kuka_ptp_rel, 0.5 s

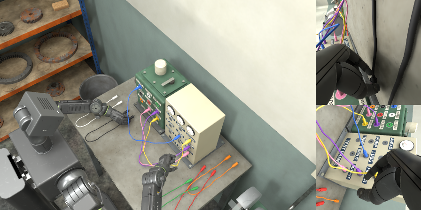R joints 14 80 -22 137 46 -42 -21, 469 -262 211, 67 -27 -69, 37 93 0, 9, tips 13 24 104, 13 55 105, 5 36 62, -8 34 56, -18 33 50. L joints 5 46 -30 104 75 -28 -104, 501 187 6, 80 -5 -60, 7 100 1, 9, tips 12 -23 105, 13 -54 105, 6 -36 62, -9 -34 55, -18 -33 50. Torso joints 791. Base. Camera 74 -689 1464, 35 47 -81, 80 -60 -1

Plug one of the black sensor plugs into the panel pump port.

R: GRIP(9.9)
L: PTP_REL {A1 0.02, A2 -0.07, A3 -0.07, A4 -0.15, A5 0.13, A6 0.06, A7 -0.21}
L: GRIP(2.3)
L: SET_thumb({thumb_x 0.0, thumb_y -5.3, thumb_z 0.0})
L: SET_index({index_x 0.1, index_y 4.3, index_z 0.0})
